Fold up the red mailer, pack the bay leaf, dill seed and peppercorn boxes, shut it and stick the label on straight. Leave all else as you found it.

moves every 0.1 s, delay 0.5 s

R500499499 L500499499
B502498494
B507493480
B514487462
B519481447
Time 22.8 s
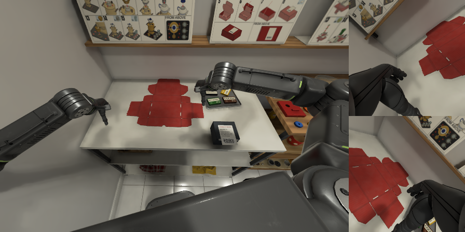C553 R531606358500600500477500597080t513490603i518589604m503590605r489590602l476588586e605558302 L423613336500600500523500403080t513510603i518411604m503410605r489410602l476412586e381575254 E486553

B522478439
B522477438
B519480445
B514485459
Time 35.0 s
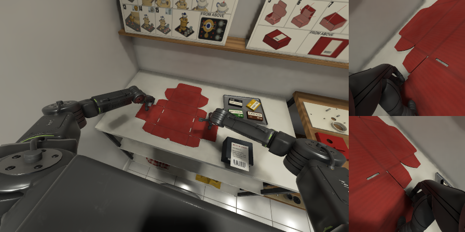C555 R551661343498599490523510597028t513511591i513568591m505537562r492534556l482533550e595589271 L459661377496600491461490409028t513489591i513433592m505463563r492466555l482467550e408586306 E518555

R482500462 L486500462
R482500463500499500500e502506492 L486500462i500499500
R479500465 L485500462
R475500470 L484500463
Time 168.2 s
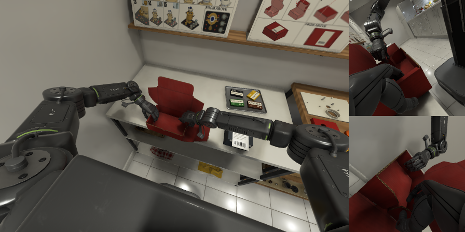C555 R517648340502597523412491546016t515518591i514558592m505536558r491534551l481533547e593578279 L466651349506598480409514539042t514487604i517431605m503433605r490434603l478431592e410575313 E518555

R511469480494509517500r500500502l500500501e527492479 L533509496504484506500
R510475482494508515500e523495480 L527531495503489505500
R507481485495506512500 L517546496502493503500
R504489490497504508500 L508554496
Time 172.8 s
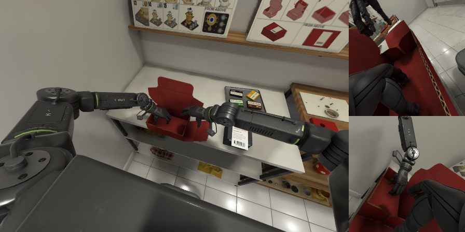C555 R520629333483597516421477557080t513489603i518589604m503589605r490589602l476587586e604574272 L481658349501600500400500507049t513492605i518430605m503430605r490429602l477428592e409576314 E518555

hold
hold
Lt495495499
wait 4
Lt495494501
Lm501500501
hold
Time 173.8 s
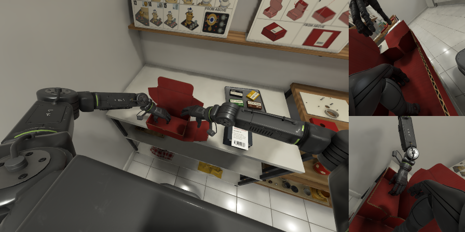C555 R520629333483597516421477557080t513489603i518589604m503590605r490590602l476588586e605574272 L481659349501600500400501507049t513492604i518430605m503430605r490429602l477428592e410577313 E518555

hold
hold
hold
Lt494493500
hold
hold
hold
Lm500500499
hold
hold
hold
Lm500500501
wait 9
Lm499500499
hold
Lt495493499
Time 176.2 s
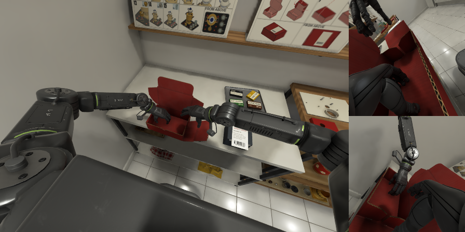C555 R520629333483597516421477557080t513489603i518589604m503590605r490590602l476588586e604574272 L481659349501600500400501507048t513491604i518430605m503430604r490429602l477428592e409577314 E518555

hold
Lm501500500
Lm501500501
R500500501
R501500500500501500500t500510501i500491501m500495500r500495500l501497502
R503498497500504500500t500516501i500485501m500489500r500490500l501493504
R506496492501508501500t500517501i500485501m500488500r500488500l501491504
R510493486502514503500t499515500i500487500m500488500r500488500l500491504 Lt494493500
R515490481503519504500t500513500i500487500m500488500r500488500l500491503 Lt494493501
R518488477504523505500t500512500i500488500m500488500r500488500l500490502
R520486476504524505500t500509500i500493500m500488500r500488500l500487501
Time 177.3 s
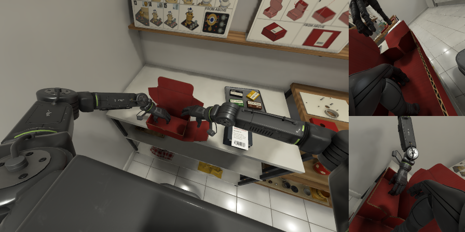C555 R520629333484597516422477558073t513497604i517581605m503585605r490585602l476585587e605574272 L481659349501600500400501507048t513491604i518430605m503430605r490429602l477428592e409577313 E518555

R523487475505524505500t500502500i500495500m500489500r500489500l500488500 L500511499
R528490475505521505500t500501500i500497500m500495500r500495500l500497500 Lt495493500
R537496474504515505500t500499500i500499500m501500500r500496500l500496500
R547503474503508504500t501514497i500493498m500498499 Lt496493500
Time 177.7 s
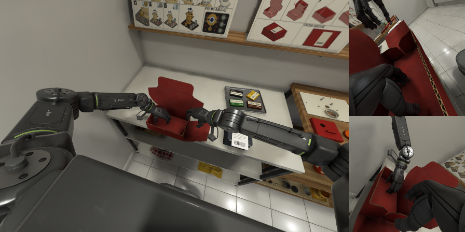C555 R524626328484596521433473569040t513514604i517564605m503570605r490570602l477573592e609581263 L481659349501600500400501507048t512491604i518430605m504430605r490429602l477428592e409577314 E518555

R555510475503501503500t500501500i500499500m500498500
R554517478503497502500t501510498i500494499m500496499
R544525484503496501500t499495501i500503501m500500501
R530532490503497501500m500500501 Lt497492500
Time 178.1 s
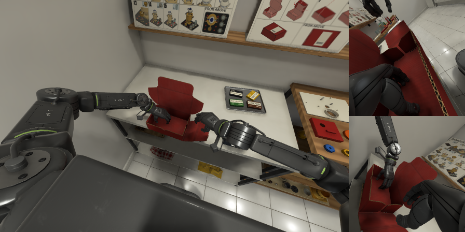C555 R532622320484594530452466581030t513518604i517559605m503561605r490561602l477564592e614587249 L481658349501600500400501507049t512491605i518430605m504430605r490429602l477428592e410577314 E518555

R516538497503499502500 Lm499500500
R506542501503500502500
R500543503503501502500
R498541503
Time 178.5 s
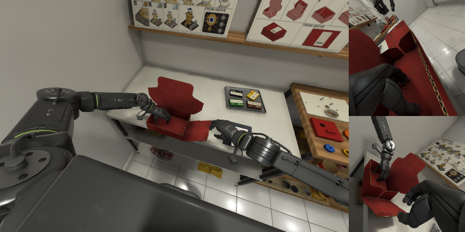C555 R548626313481592533453462580019t513525603i517555604m504558605r490559602l477561592e622581232 L481658349501600500400501507049t512492605i518430605m504430605r490429602l477428592e409577314 E518555

R498534503502501501500 Lt497492500m500499500
R498524503
R499514502
Lt498492499
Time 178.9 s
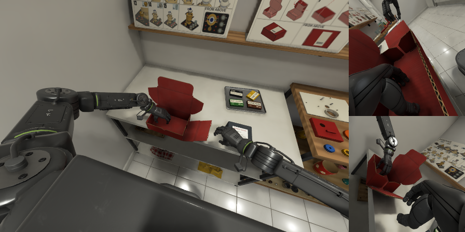C555 R552638312479591536453458578026t512520604i517559605m504559606r490559602l477561592e620586227 L481658349501600500400501507049t513491605i518430605m503430605r490429602l477428592e409577314 E518555

hold
Lm501500499
Lt498492500m501500500
hold
